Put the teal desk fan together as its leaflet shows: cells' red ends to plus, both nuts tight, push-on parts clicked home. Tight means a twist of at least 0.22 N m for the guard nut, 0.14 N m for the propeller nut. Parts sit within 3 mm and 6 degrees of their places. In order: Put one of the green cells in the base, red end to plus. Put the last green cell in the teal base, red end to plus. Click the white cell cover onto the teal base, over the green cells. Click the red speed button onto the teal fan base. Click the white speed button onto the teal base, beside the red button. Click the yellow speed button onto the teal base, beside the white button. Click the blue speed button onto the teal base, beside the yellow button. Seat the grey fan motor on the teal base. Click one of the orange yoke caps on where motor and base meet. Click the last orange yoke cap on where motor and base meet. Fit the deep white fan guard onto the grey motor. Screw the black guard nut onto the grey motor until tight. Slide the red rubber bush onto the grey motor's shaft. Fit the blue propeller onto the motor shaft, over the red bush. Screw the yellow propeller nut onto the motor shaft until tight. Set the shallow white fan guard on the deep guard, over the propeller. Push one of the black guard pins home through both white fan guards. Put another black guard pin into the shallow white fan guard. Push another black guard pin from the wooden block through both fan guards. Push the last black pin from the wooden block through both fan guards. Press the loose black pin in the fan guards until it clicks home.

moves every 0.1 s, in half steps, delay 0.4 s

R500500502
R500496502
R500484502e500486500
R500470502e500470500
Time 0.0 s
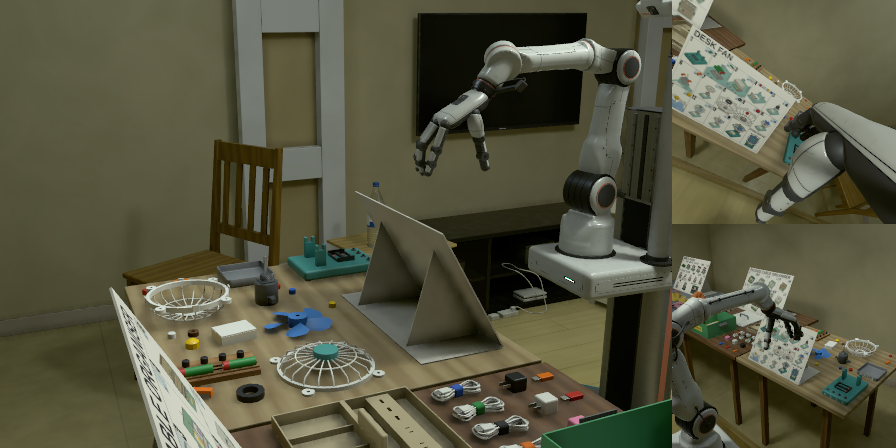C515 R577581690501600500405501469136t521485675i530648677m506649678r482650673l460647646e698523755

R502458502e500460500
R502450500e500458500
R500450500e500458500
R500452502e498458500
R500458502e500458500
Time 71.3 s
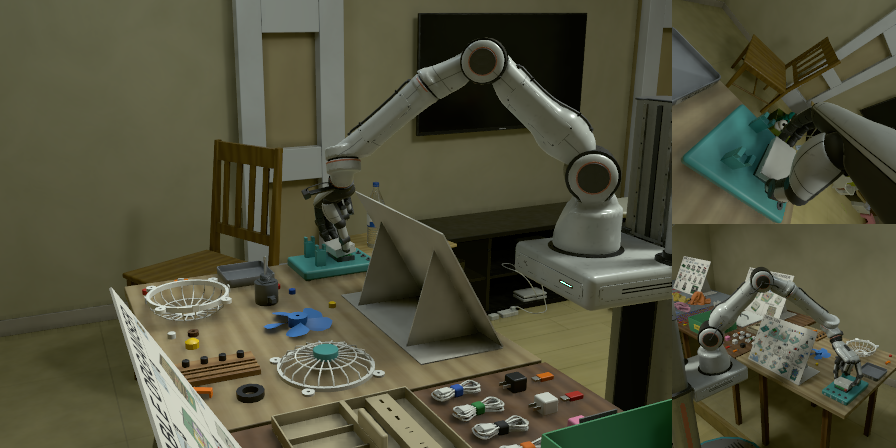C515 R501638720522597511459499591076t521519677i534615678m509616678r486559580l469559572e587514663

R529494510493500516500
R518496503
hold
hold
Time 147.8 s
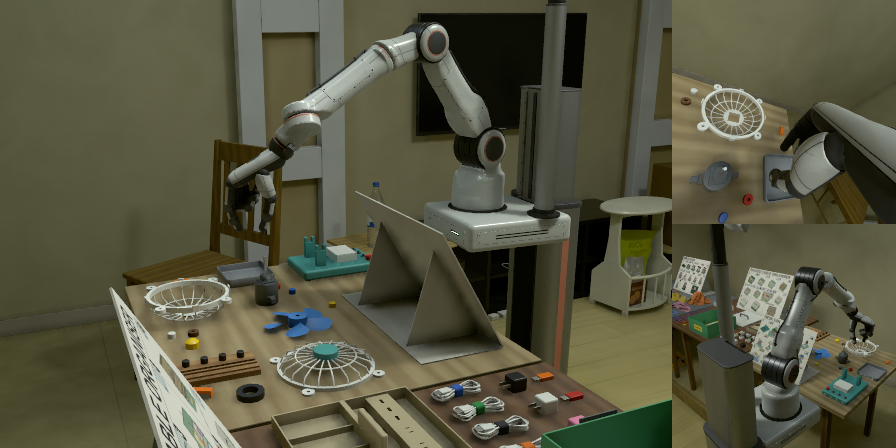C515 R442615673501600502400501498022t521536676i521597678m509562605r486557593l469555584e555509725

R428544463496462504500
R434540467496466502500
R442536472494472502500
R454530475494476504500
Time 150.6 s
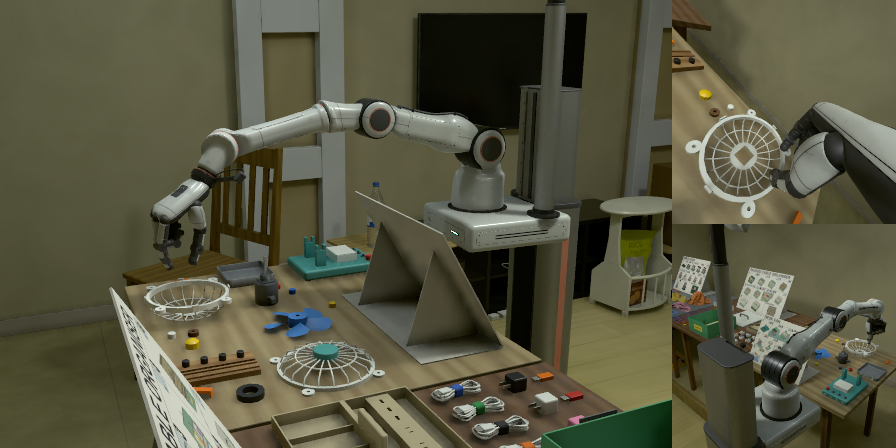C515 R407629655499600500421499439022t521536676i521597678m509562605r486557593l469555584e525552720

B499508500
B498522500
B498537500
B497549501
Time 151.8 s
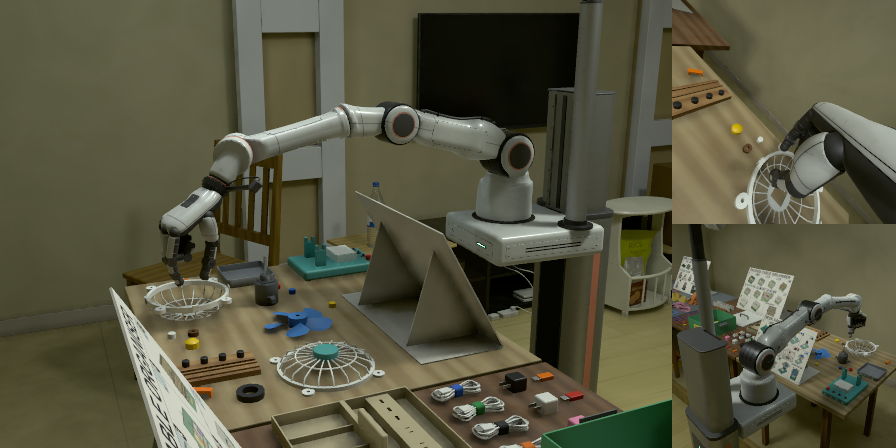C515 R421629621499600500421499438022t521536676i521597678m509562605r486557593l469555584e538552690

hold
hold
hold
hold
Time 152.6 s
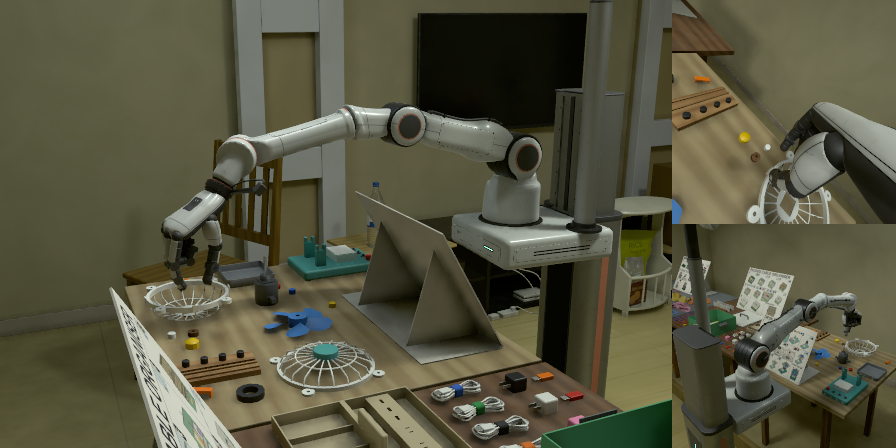C515 R423629616499600500421499438022t521536676i521597678m509562605r486557593l469555584e541552682

R490512477524464528500t501507499i501493499m500500497r500500498l501500498
R490516475526460532500t500495501i499505501m500500502r500500502l500500501
R490516471523458536500l500500501
R490518475519460538500
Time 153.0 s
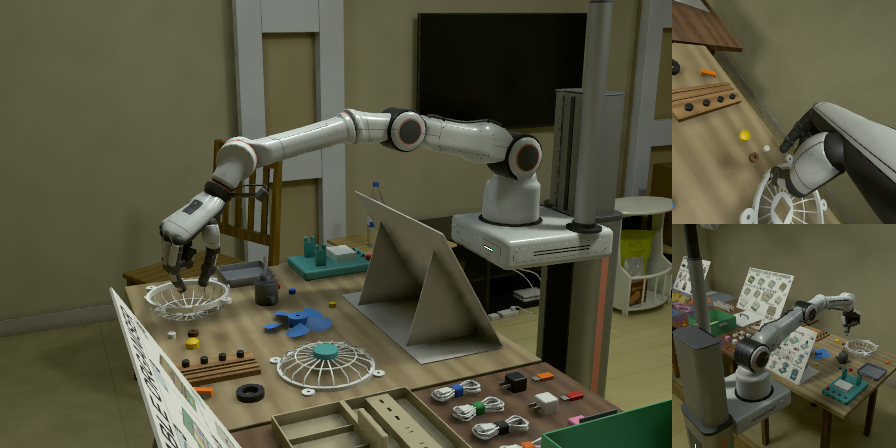C515 R421630614492599507428499431013t522542675i522591677m509562604r486557592l470555583e541555681

R490522479515464535500
R489528481510470529500
R489544483505480518500
R487556487501490508500
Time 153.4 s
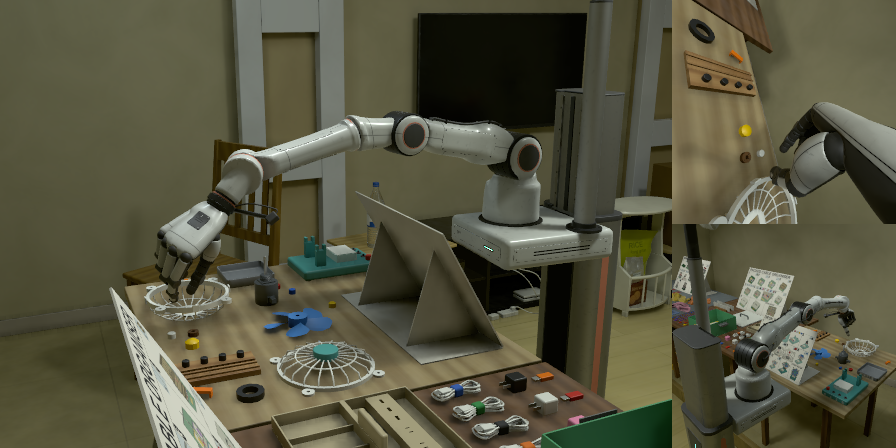C515 R417634609465592518452499412017t522539676i522594678m509562605r486557594l470555584e542557677

R491558491
R494548496498500502500
R498532498
R500520500
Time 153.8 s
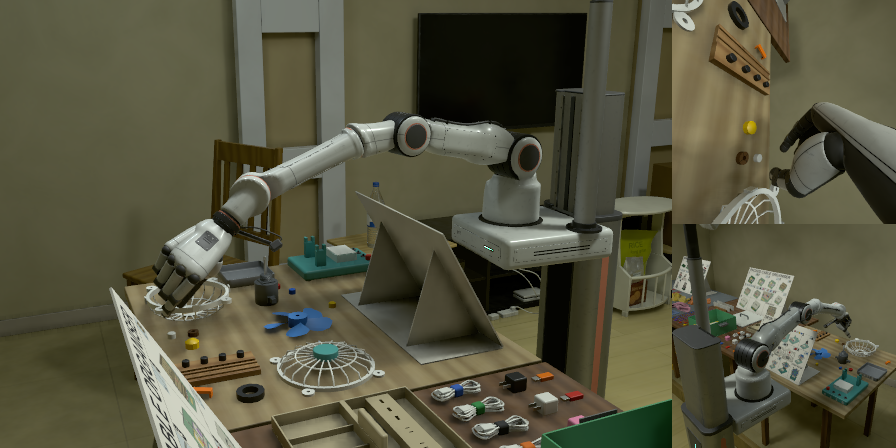C515 R414642604446582516470499405019t522538676i522595678m509562605r486557594l470555585e543557675

R502508502
hold
hold
hold
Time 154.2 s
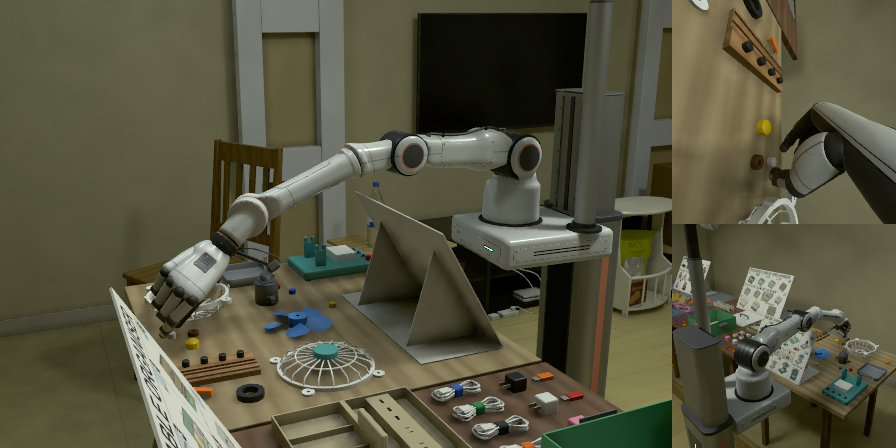C515 R412652603445582516471499404019t522538676i522595678m509562605r486557594l470555585e541569674

hold
R501500508
R503502512
R503504510
R504504506
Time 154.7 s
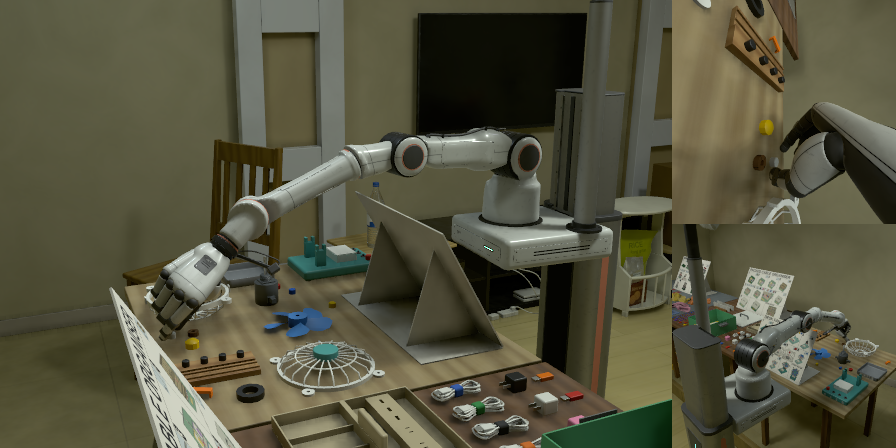C515 R412652603445582516471499404019t522538676i522595678m509562605r486557594l470555585e541569674

R502504504
R502504504
hold
hold
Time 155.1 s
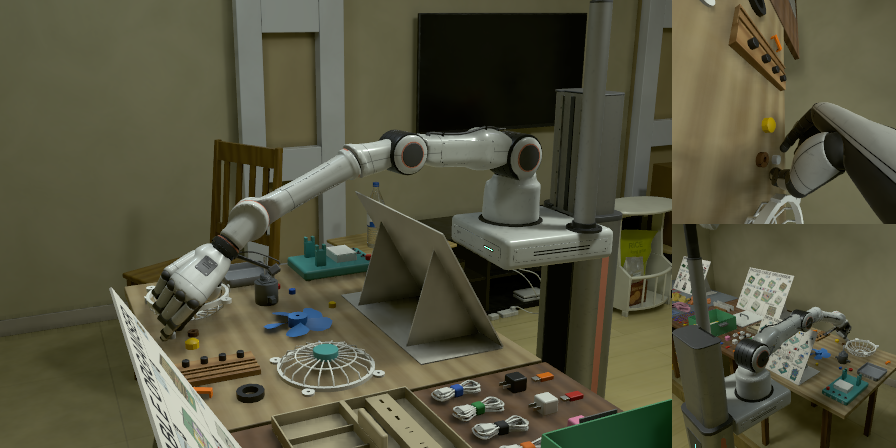C515 R412653604445582516471498404019t522538676i522595678m509562605r486557594l470555585e541568674

Rt501499501
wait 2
Rt501498501
R502500502t501502500i500497500
Rt501505500i500495500
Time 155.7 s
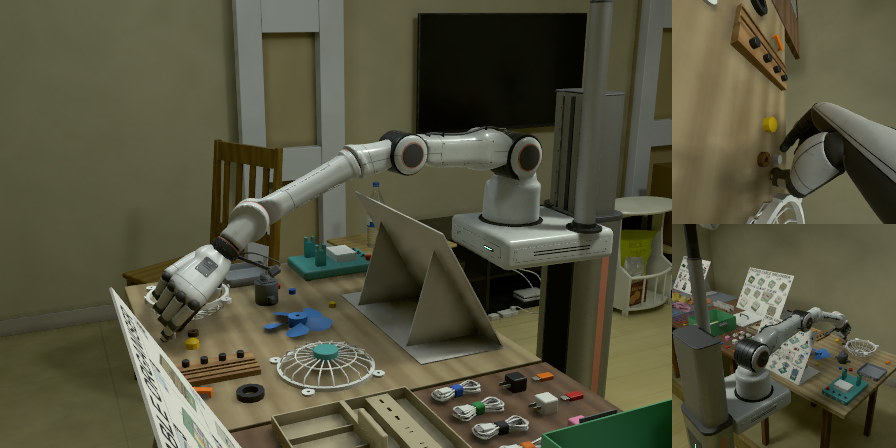C515 R412654604445582516471499404018t521539676i522595678m509562605r486557594l470555585e541568674

Rt501506500
Rt501506500i500495500
Rt501506500i500495500
Rt501506500i500495500
Rt501506500i500494500
Rt501506500i500494500
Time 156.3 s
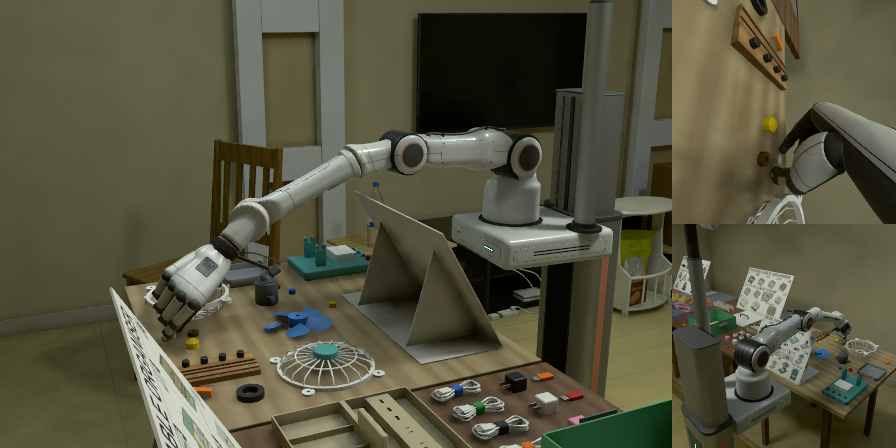C515 R412654605445582516471499404012t520542677i522590678m509562605r486557594l470555585e541568674

Rt501506500i501494500
Rt501504499i500496499
Rt501507497i501493497m500500497r500500497l501500498
R502502504t502510496i502490496m500499495r500500496l501501496
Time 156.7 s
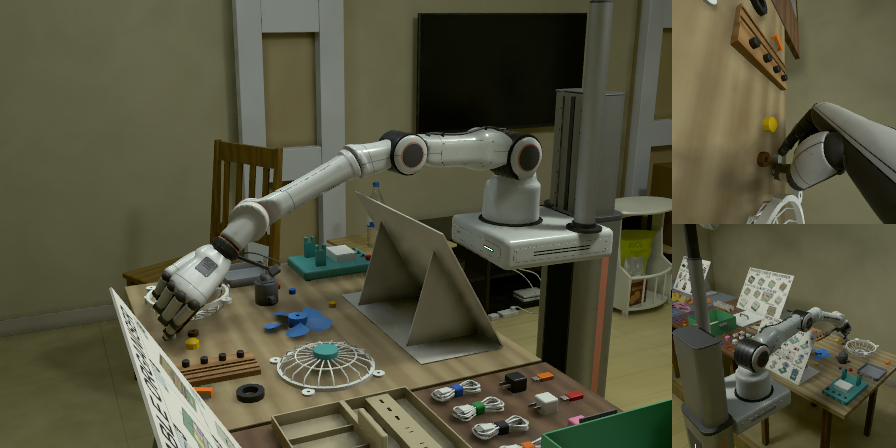C515 R412654604445582516471499404005t520548677i522585678m509562605r486557594l470555585e541568674

Rr500500496
Rt502510497m500500495r500500496l501501496
Rm500500495r500500496l501501497
Rr500500496l501501497
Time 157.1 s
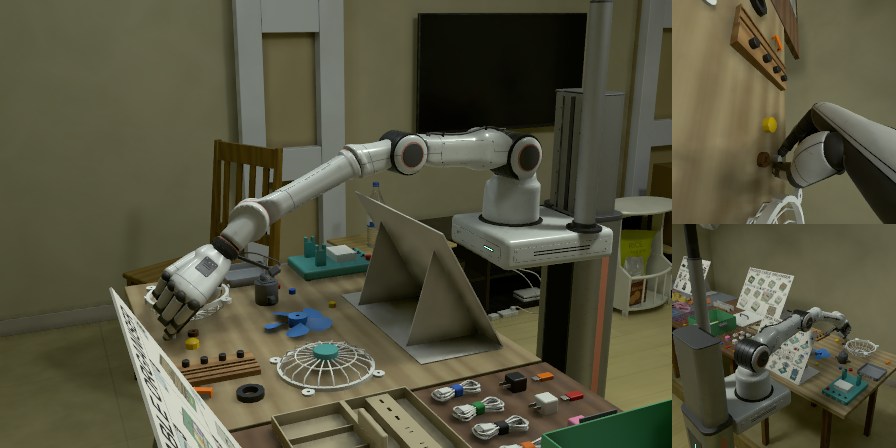C515 R412654604445582516471498404002t520549677i522583678m509562604r486557592l470555583e541568674

Ri501490497m500500496r500501496l500501497
Rm500500496r500501496l500500497
R502498504m500500496r499501496l500501497
R502492504m500500496r499501496l500501497
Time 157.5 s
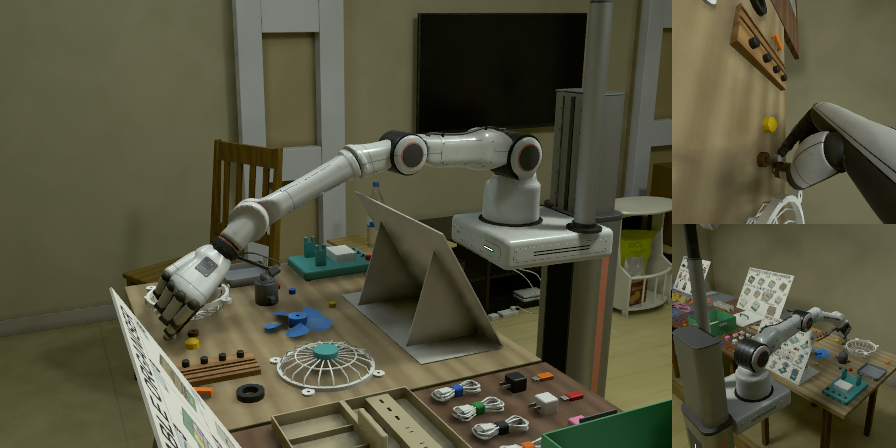C515 R412654604445582515471498404001t521550676i523583678m509562598r486557588l470557579e541568674

R502488502t501509498i501492498m500501497
R502484502t501506499i501494499m500502498r500502499
R504486502t501505499i501495499m500501501r500501502l501500501
R502488502m500500503r500501503l501499503
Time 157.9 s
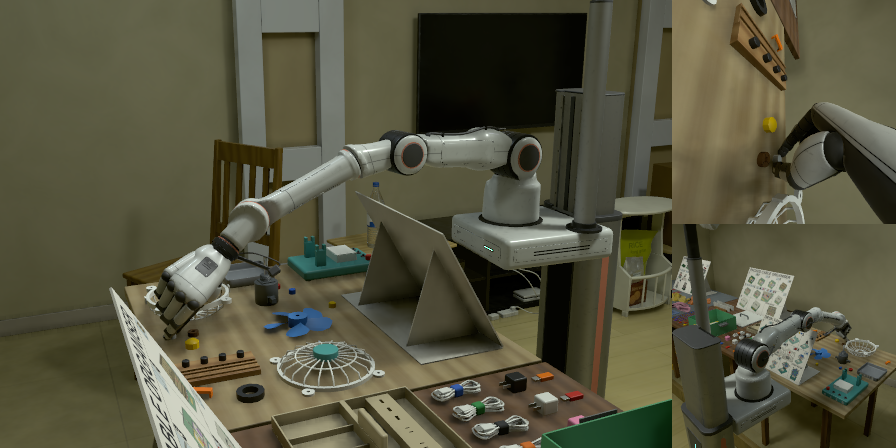C515 R412654604445582516471498404001t521550676i522583678m509562593r486558583l470558575e541568674

Rm500499504r500500503
R502496502m500499504r500500502l500499502
hold
hold
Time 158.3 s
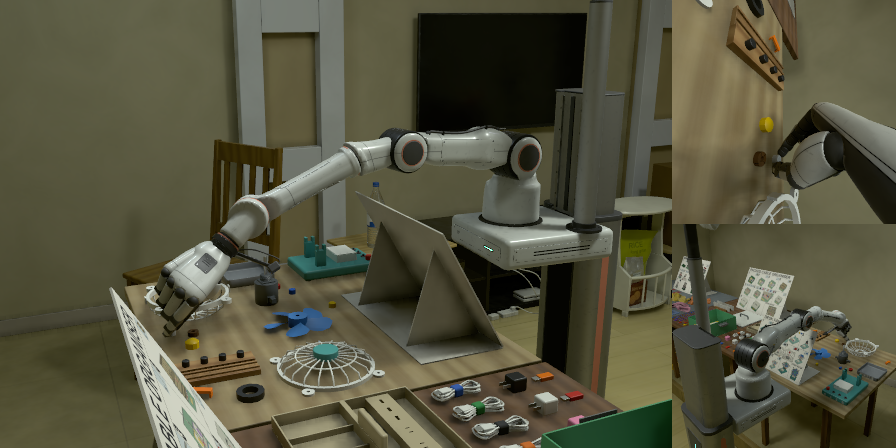C515 R412651604445582516471498404003t521549677i523583679m509563591r486559582l469559574e541566675

R506488504
R510480505500496500500r500499501l501500501
R528480504500490500500
R546490507500486500500
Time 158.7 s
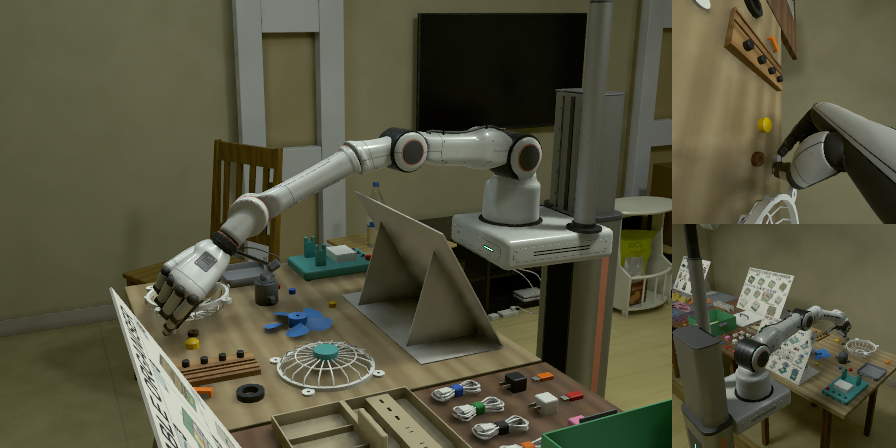C515 R412651604445582516471498404002t521549677i523583679m510562596r486559584l469557576e541566675

R558494508500484500500
R561496511500482498500t500506498i501494498
R563498511498480498500t500507498i501493498m500501499r499501499l500500499
R563500511498480498500t500508498i501492498m500501498r499501498l500501498
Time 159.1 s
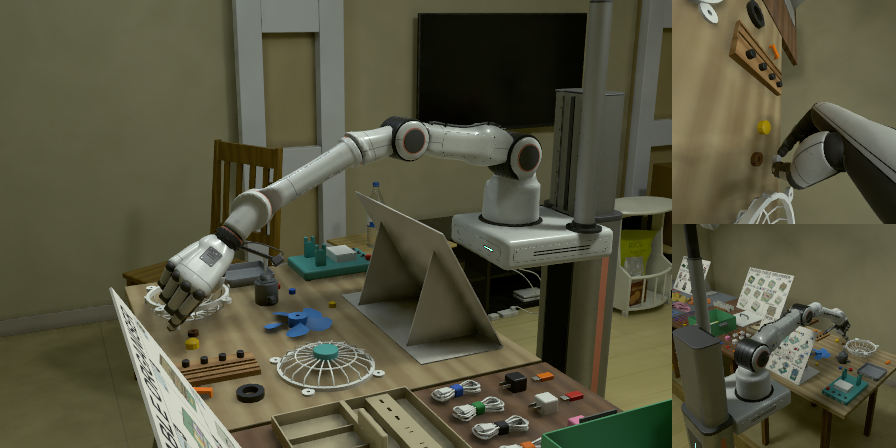C515 R416648605444582513475499403002t521549677i523583679m510562596r486559585l470557577e542560675

R561502511500482498500t501509498m500501496r500501497l500501497
R556504508500484498500t501510498i501491497m500500496r500501497l500501497
R542512507500488498500t501510497i501490496m500501496r500501497
R526522504500492498500i501490497r500501497l500501498
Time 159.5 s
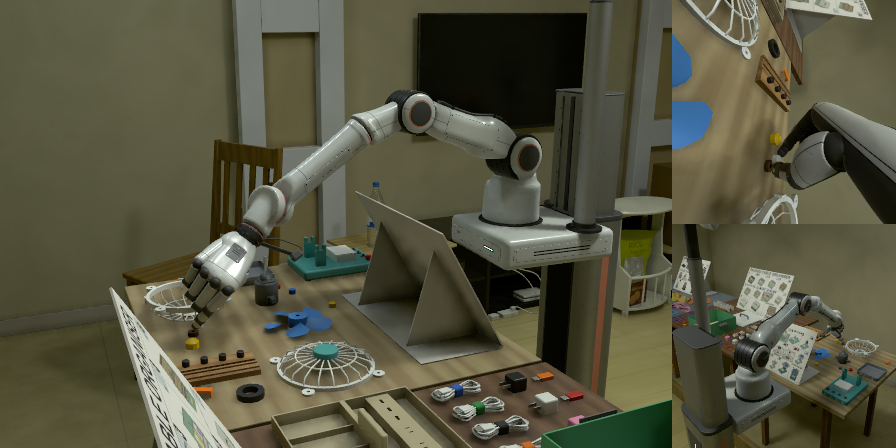C515 R429648606442581505489498401002t521549677i523583679m510563595r486559585l469557577e546544678

R514526503i501491497r500501498
R506520502t501504499i500498499
R504512502t501503499i500498499
R504514502
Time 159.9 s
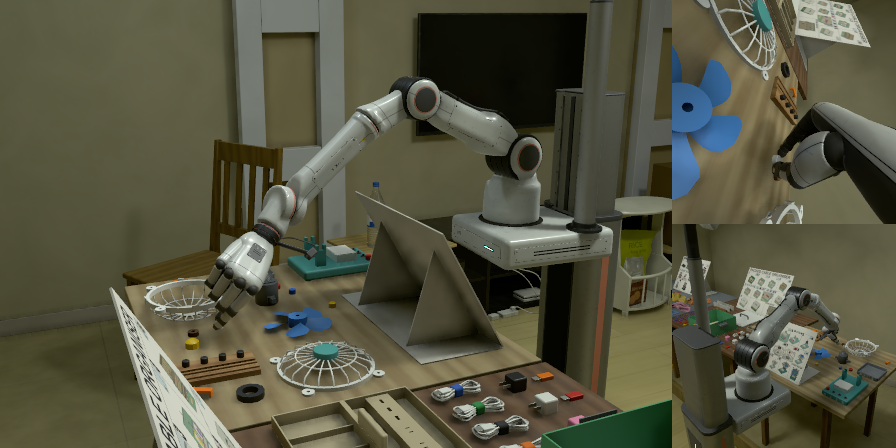C515 R438649607442581499499498400001t520550677i523581678m510564590r486560581l469559574e549536680

hold
hold
R504504502t502506499i501495499
R504492504t502511497i502491497m499499502r500500501l501499501
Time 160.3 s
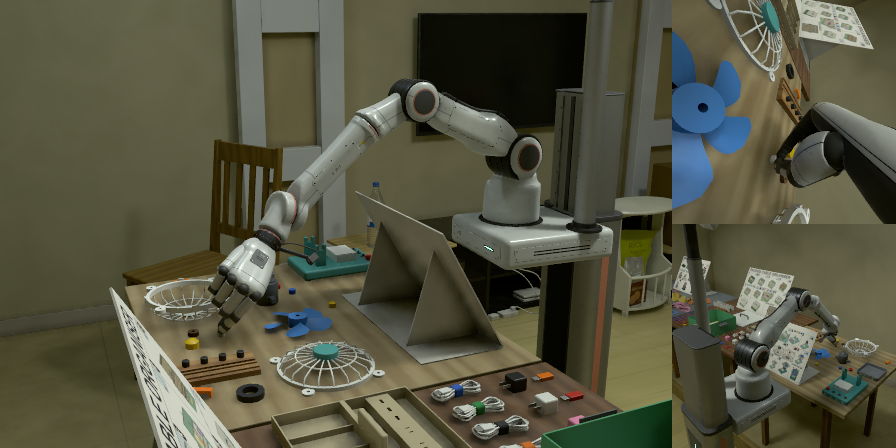C515 R439652607442581498500498400000t521557675i524575676m510564590r486561580l468559572e548538680

R504478502t501504499i500498499m499500503r500499502l501499502
R502466502500502496500t500489501i498511501m500498510r500498505l501497507
R498458502499508490500t500479502i498520502m500499512r500497510
R492462505499514482500t500480502i498519502m500499510r500498507
R487474509498520476500i499512501m500499505l500500502
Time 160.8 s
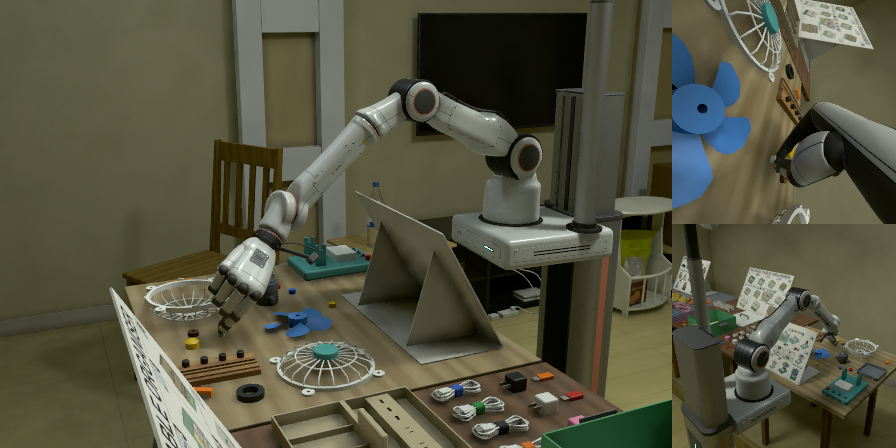C515 R439652607442582499500498400000t522558675i524575676m509564590r486561580l469559573e548537680

R487488509498526474500m500500503r500500503l500500502
R487492509496528472500l501500502
R481490511492532467500r500500503l501500502
R477488518489538461500r500500502l501500502
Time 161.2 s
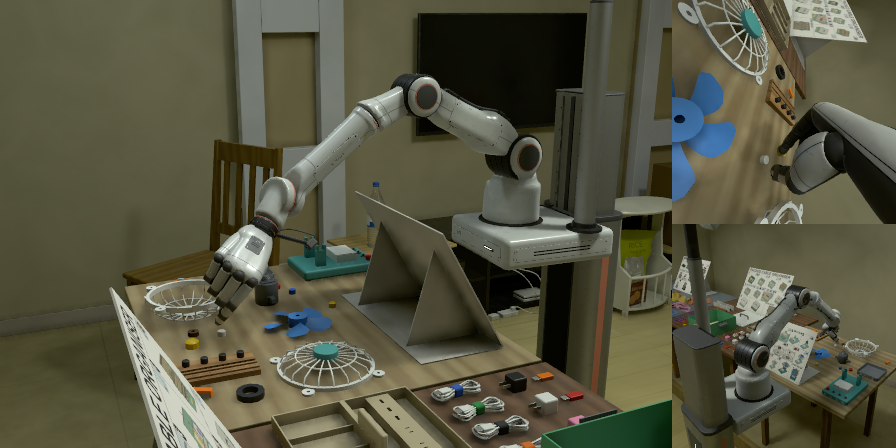C515 R439645607448586501494498400015t522541677i522592678m509562603r486557589l469556579e549535681

R479490518485538461500l500500502
R481492517485534465500l500500502
R487494513488526475500l500499502
R491496507491516485500
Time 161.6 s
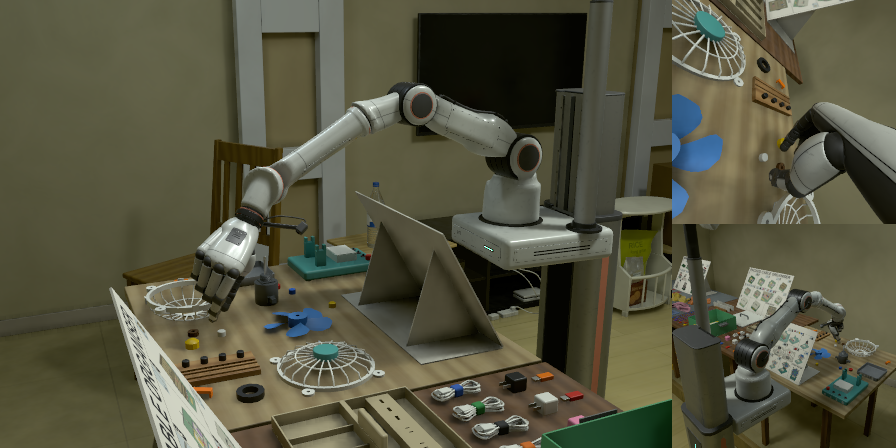C515 R436643609474596507470498405022t521537677i522597678m509562605r486557592l470556582e545544681

R498496504494508496500
hold
R502496502
R502498500500500500500
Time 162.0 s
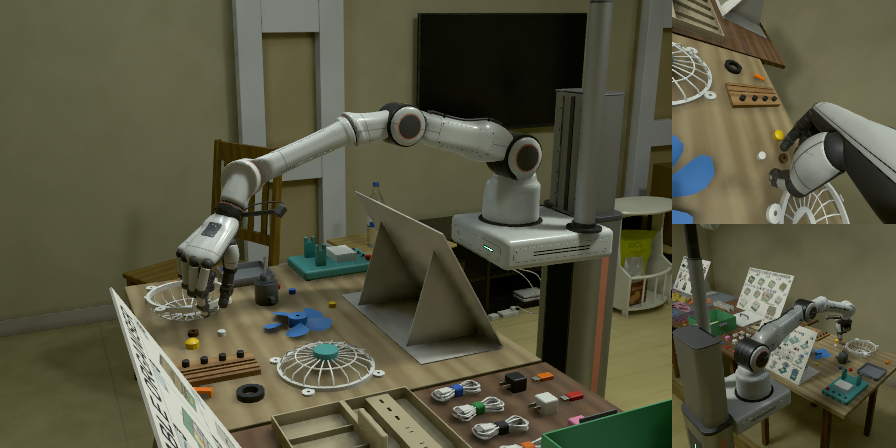C515 R434642612497600501450499413022t521536677i522597678m509562605r486557593l469556584e540553682

hold
R502498502
hold
hold
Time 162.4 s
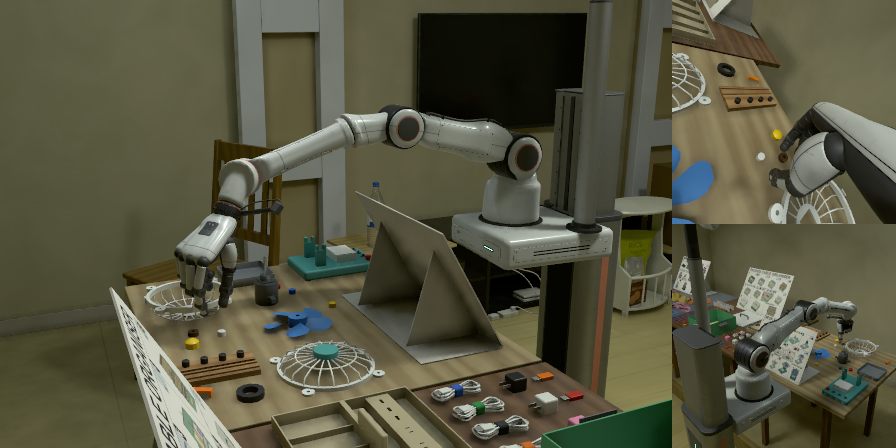C515 R433642612499600499447498415022t521537677i522597678m509562605r486557593l469555585e540553683

R506506496
R513516489
R522528480
R524536474
R519538481
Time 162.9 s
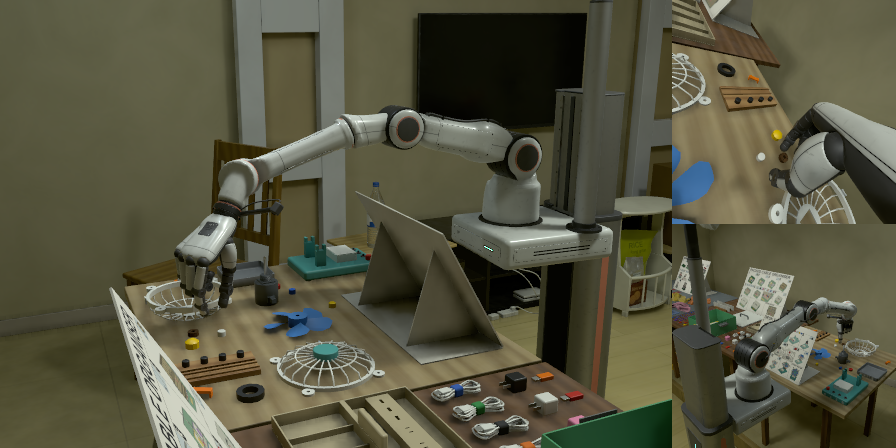C515 R433642612499600499447499415022t521537677i522597678m509562605r486557593l469555585e540554683

R509530493
R504520500
R502512502
R502504502
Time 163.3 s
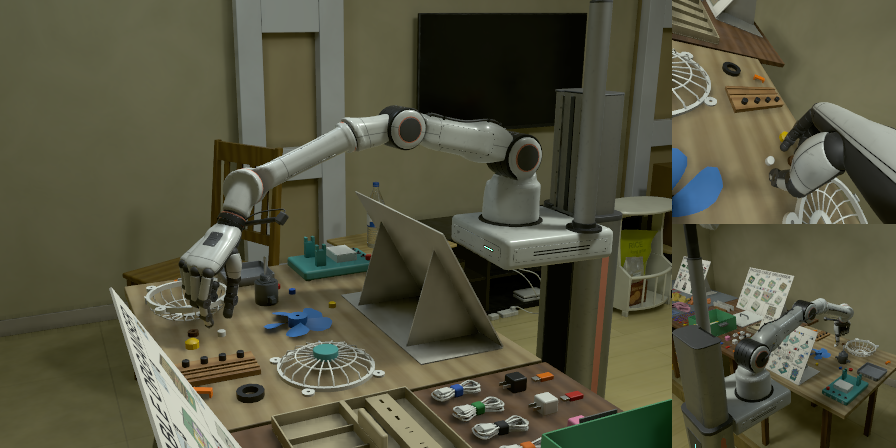C515 R437648608500600499447499415022t521537677i522597678m509562605r486557593l469555585e541554681

R502502502
hold
hold
R502500502
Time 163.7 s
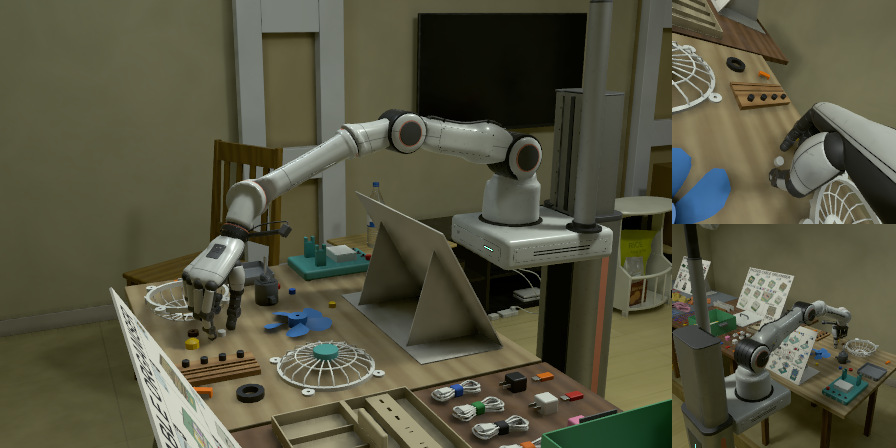C515 R438653606499600499447499415022t522536677i522597678m509562605r486557593l469555585e541556680

R502498502t500503500i500497500
Rt500505500i500495500
Rt500506500
Rt500505500i500495500
Rt500505500i500495500
Rt500505500i500495500
Rt499505500i500494500
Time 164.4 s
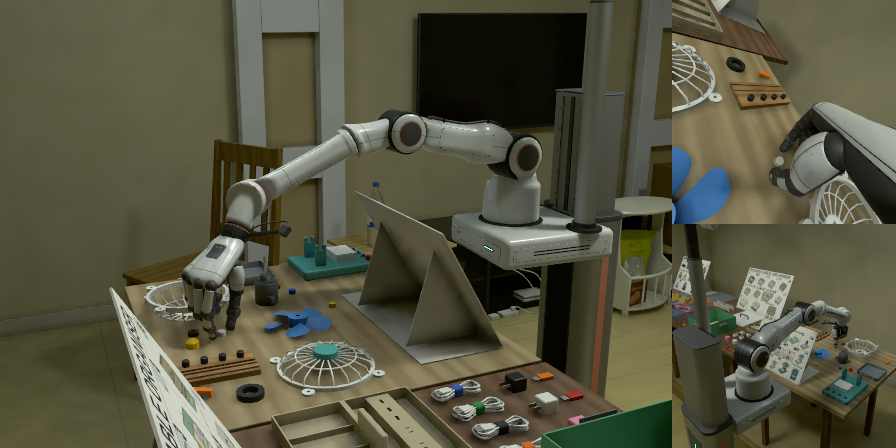C515 R438653606499600499447499415016t522540677i522593678m509562605r486557593l469555585e541556680

Rt499506500i500494500
Rt500506500i501494500
Rt500506500i501494500
Rt500504499i500497499l501500499
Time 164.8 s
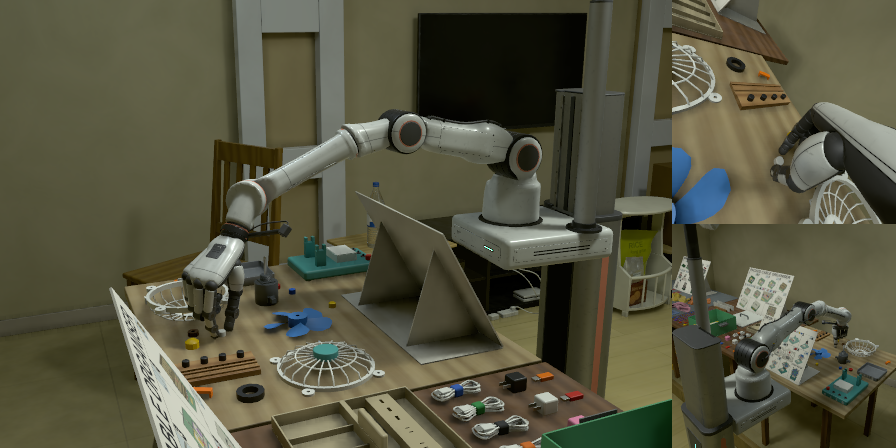C515 R438653606499600499447499415009t522545677i522588678m509562605r486557593l469555585e541556680

Rt501507497i501493497m500500497r500500498l501501497
Rt501511496i502490496m500499495r500500496l501501496
Rr500500496l501501496
Rt501511497m500500495r500500496l501501496
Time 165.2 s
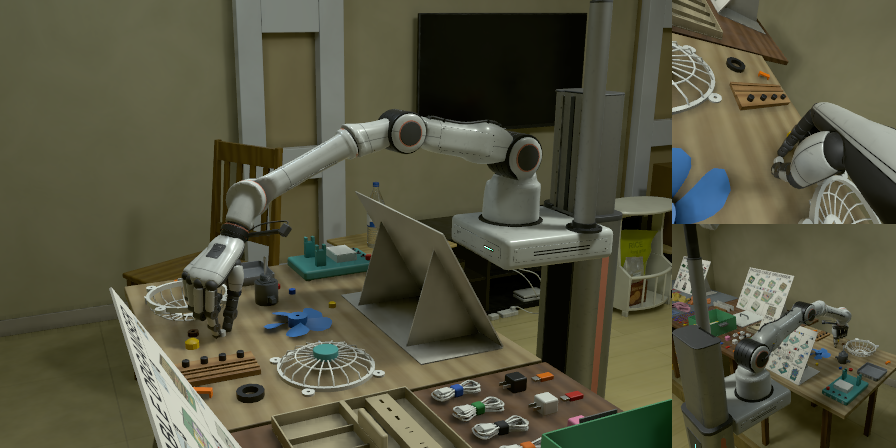C515 R438653606499600499447499415003t521548678i522583679m509562606r486557593l470555585e541556680

Rt501509498i501492498m500500495r500500496l501501497
Rt501506499i500495499r500500496l500501497
Rt501505499i500496499m500500496r499501496l500500497
Rm500501497l500501498
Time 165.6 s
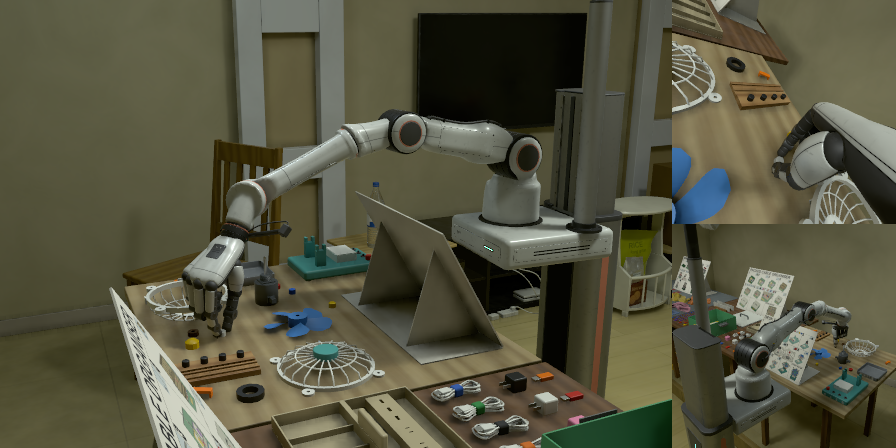C515 R438653606499600499447499415001t521549677i523582678m509561601r486557589l470556581e541556680

R502498502r499502499
R502490502
R504482506
R513474519500498500500m500500501
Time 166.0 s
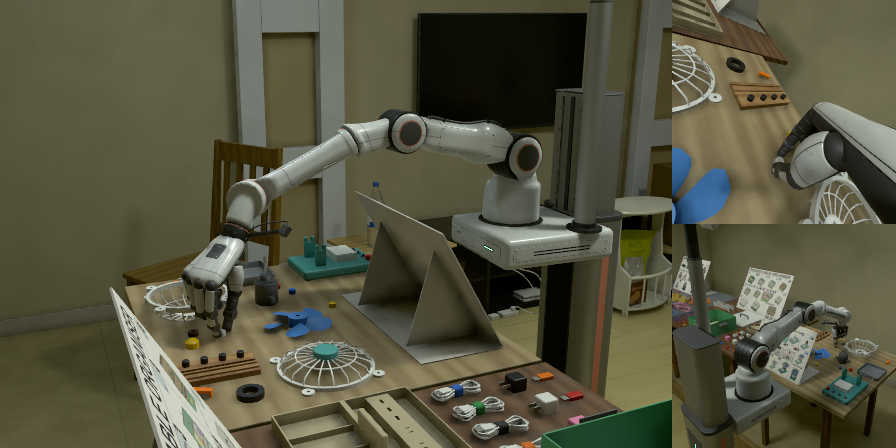C515 R438653606499600499447499415002t521549677i523582678m509562595r486558584l470557576e541556680

R526470534500496500500
R540460555500496500500
R551452572500494500500
R556446582500492498500t501507498i501494498m500500499r500501499
